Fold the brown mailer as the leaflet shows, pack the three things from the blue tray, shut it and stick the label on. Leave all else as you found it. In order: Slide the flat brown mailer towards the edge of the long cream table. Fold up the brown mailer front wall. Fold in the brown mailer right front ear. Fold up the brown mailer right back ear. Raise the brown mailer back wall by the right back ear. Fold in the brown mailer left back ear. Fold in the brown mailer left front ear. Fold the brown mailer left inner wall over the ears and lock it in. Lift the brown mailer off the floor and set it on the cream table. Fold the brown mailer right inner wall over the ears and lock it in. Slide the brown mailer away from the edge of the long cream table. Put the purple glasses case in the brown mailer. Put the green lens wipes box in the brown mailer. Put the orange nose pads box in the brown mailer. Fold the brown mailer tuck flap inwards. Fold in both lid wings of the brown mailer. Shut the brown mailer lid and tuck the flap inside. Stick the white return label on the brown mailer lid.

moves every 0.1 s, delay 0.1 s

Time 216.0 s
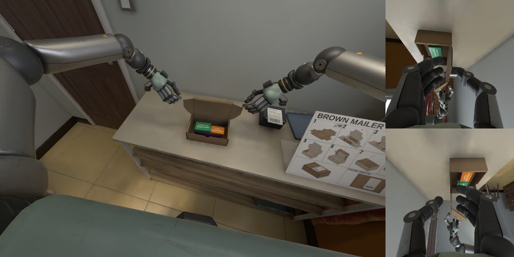C552 R567611375437576514484505401025t500477645i523521647m500521646r477520646e622539288 L483610389564577494516495599026t500523645i523479647m500479647r477480647e404534322 E510552

R495506498500502499500t500503499 L508505501500501500500t500499500m500502499
R490513498500503499500t500508497i500496499m500497499r500496499 L515511503500503500500t500494499i500504499m500505499r500504499
R488516499499502500500t500501500i500499500m500501500r500500501 L517514502499503500500t500498501i500501500m500501500r500501500
R488515501t500505498i500497499m500498499r500498499 L517515501499503500500t500496499i500503499m500502499r500503499
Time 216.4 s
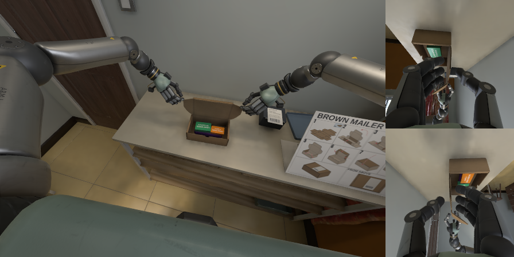C552 R565615375438577515482505402020t500481644i523519646m500519646r477518646e622541288 L487613390564577492519495598020t500520644i523481646m500482646r477482646e408535324 E510552

R488513502499500501500t500498501i500500501m500500501r500501500 L515515499499502500500t500501500i500500501m500498500r500499500
R489513501498499500500 L512514497499502500500t500501500
R493508500 L507509497499501500500
Rt500498501 L503503498
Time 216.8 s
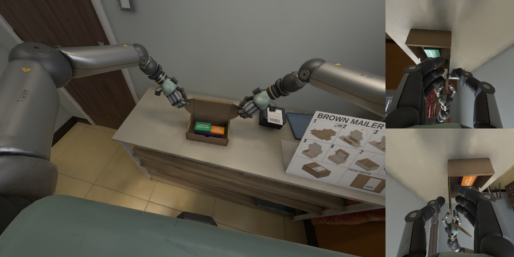C552 R560621376437577513483502402020t500481644i523519647m500519647r477519646e619545290 L493619390563576488522497598021t500520644i523481647m500481646r477481646e414539327 E510552

hold
hold
hold
R499499499
R499498498 L499498498
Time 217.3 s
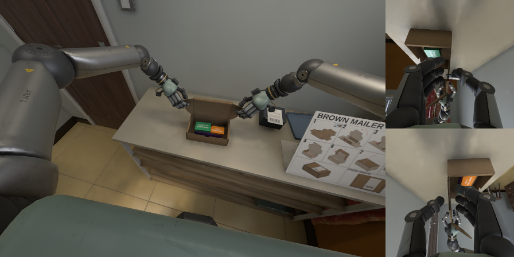C552 R560621376437577513483502402022t500480645i523519647m500519647r477519646e619545291 L493620390563576488522498598022t500520644i523481647m500481646r477481646e415539328 E510552

R499497497
L499498498
hold
hold
